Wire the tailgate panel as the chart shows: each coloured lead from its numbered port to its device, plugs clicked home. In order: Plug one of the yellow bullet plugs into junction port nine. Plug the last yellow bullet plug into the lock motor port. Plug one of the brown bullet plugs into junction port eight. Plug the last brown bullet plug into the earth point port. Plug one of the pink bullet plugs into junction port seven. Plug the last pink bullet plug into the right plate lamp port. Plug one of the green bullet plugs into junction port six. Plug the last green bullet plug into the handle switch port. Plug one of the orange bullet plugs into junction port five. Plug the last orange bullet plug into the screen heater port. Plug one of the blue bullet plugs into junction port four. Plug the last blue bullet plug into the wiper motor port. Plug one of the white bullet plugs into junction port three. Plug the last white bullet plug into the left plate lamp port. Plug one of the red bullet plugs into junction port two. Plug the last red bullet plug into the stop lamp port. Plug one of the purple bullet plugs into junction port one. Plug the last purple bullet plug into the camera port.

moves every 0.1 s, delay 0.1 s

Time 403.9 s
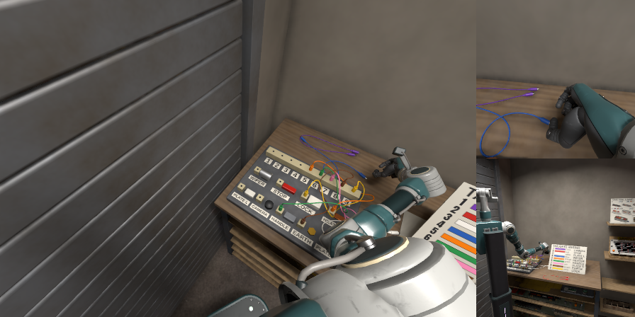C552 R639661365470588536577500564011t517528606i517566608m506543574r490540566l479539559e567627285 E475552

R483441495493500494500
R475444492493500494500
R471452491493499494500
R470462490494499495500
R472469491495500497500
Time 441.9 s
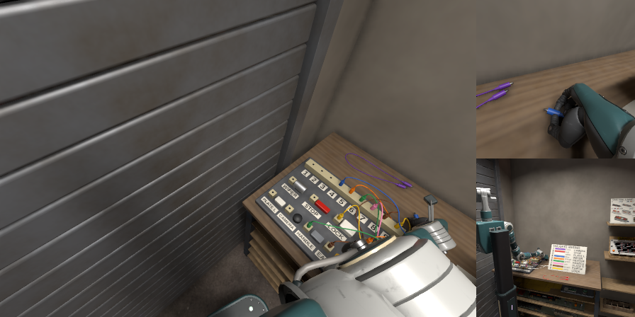C552 R670686323505585552600499492000t518535606i519556607m506544564r490542557l478542551e567633267 E475552

R497453494496497501500t501511494i502489494m500501499r499501499
R494443489491494501500t501508496i502491496
R491437484487490500500t501510495i502490495
R486435483484485499500t501512494i502488493r500501500
R481437485482480499500t502514492i502486491
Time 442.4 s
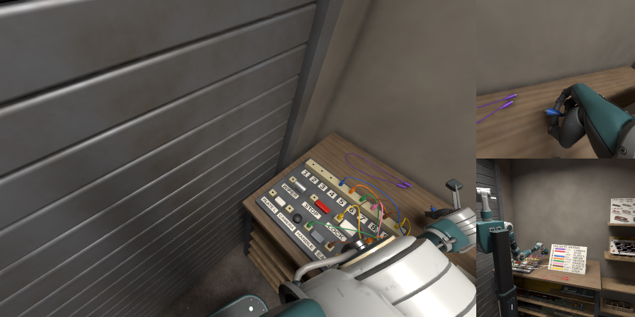C552 R667659317500592540600499502001t518534606i520556608m506546562r490543556l478542551e570633262 E475552

R477441487480477497500t502516491i503485490
R475445489480475496500t503517489i504484489
R472451490481474494500t502517490
R472453491482474493500
R471455492483474491500
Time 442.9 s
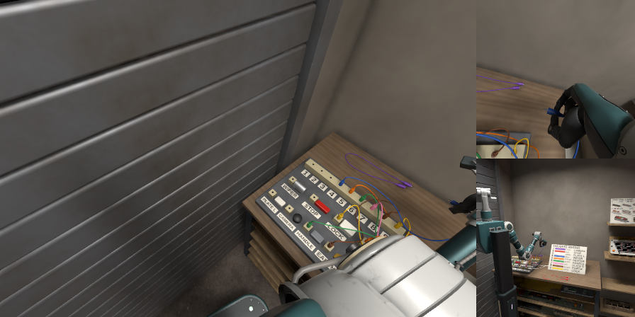C552 R655632310498600506591499542001t518535606i519556608m506546562r490543556l478542551e582627251 E475552

R470456494484474489500
R467460498485474488500
R464463504485474487500
R459469513486475485500
R455476522488476483500
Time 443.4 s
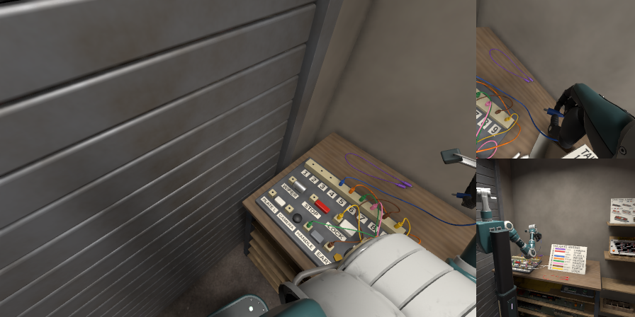C552 R640611308522596483563499577001t518535606i519556608m506546562r490543556l478542551e592620243 E475552

R451484533489477483500
R448490540491478483500
R450495543493480483500
R454498540495482484500e519482519
R462499533496485487500
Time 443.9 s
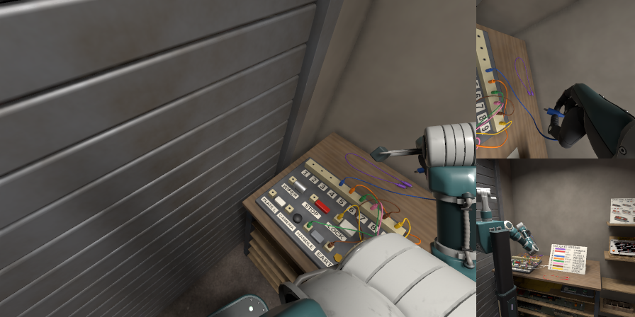C552 R618604326557581483530499595001t518535606i519556608m506546562r490543556l478542551e601612249 E475552

R470499525498488490500
R479499517499492494500
R486499511500495496500t502513493i503488493
R493499505t501509496i502492496r500500499
Rt501508496
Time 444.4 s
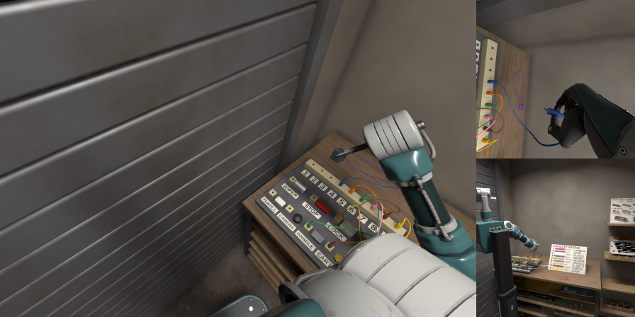C552 R606604337570571490514500599001t518534606i519556608m506546562r490543556l478542551e605608256 E475552

hold
hold
hold
hold
hold
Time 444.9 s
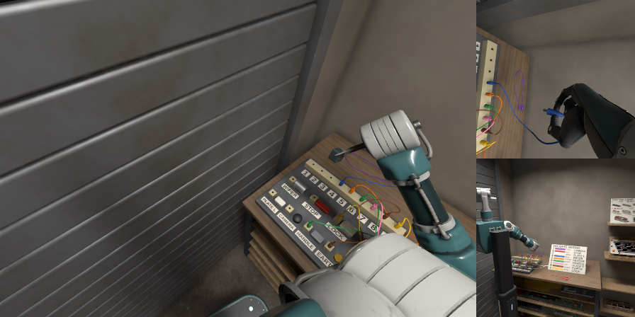C552 R606604337570571491514499599002t518534606i520556608m506546562r490543555l478542550e605608256 E475552

R498500500
R492506502499499498500
R484512505499499497500
R475520509499499496500
R468526512500499495500
R461533515499499494500t501509495r500500501
